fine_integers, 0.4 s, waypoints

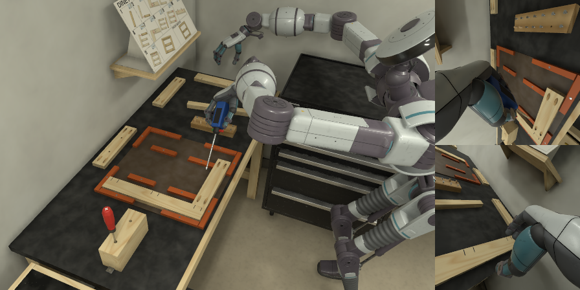R 743 -693 124, 17 9 -98, 87 44 19, 72, tips 22 12 153, 29 105 155, 6 104 155. L 717 -61 198, 15 77 -63, -84 43 33, 35, tips 23 -31 153, 29 -87 155, 6 -86 154. Base. Camera 613 1142 1154, 7 -74 -66, -99 -11 3
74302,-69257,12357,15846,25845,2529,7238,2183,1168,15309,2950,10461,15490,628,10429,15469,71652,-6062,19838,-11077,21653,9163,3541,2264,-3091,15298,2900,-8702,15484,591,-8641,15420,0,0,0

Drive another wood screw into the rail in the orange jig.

74237,-69252,12420,15844,25841,2531,7231,2189,1119,15317,2947,10456,15493,628,10464,15468,72630,-16623,26161,-15151,24012,4770,1998,2321,-6481,14168,2938,-6316,14775,591,-7403,15053,-1,12,4
